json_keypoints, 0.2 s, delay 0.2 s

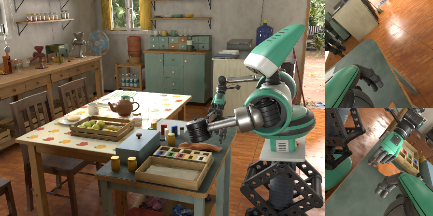R 373 -384 925, 1 0 -100, -5 100 0, 52, tips 15 14 124, 24 80 125, 7 80 125, -10 40 66, -21 39 59. L 317 -184 850, 0 -4 -100, -3 100 -4, 41, tips 15 -20 124, 23 -76 125, 6 -76 125, -10 -40 66, -21 -39 60. Base. Camera -79 1595 1594, 38 -88 -29, -92 -39 -2
{"right": {"points": [372.5, -383.6, 1044.6, 375.2, -419.6, 924.7, 371.7, -348.2, 924.5], "thumb": [15.1, 13.5, 124.4], "index": [23.8, 79.9, 125.5], "middle": [6.5, 80.2, 125.4], "ring": [-9.8, 40.1, 65.7], "little": [-20.8, 38.8, 59.3]}, "left": {"points": [317.7, -179.4, 969.6, 316.3, -153.4, 848.5, 318.3, -214.8, 850.9], "thumb": [15.4, -19.9, 124.4], "index": [23.5, -76.2, 125.2], "middle": [6.5, -76.4, 125.2], "ring": [-9.9, -40.2, 65.6], "little": [-21.3, -39.2, 59.5]}, "base": [0.0, 0.0, 0.000]}

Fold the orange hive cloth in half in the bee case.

{"right": {"points": [372.4, -383.4, 1044.7, 375.2, -419.4, 924.8, 371.7, -348.1, 924.5], "thumb": [15.3, 13.3, 124.4], "index": [23.7, 80.1, 125.4], "middle": [6.5, 79.6, 125.4], "ring": [-9.9, 40.1, 65.7], "little": [-20.4, 38.7, 59.4]}, "left": {"points": [320.9, -155.5, 977.0, 318.6, -126.4, 856.7, 320.6, -187.7, 857.4], "thumb": [15.4, -18.9, 124.4], "index": [23.5, -75.2, 125.2], "middle": [6.5, -75.4, 125.2], "ring": [-9.9, -40.2, 66.6], "little": [-20.6, -39.2, 59.6]}, "base": [0.1, 0.0, 0.000]}
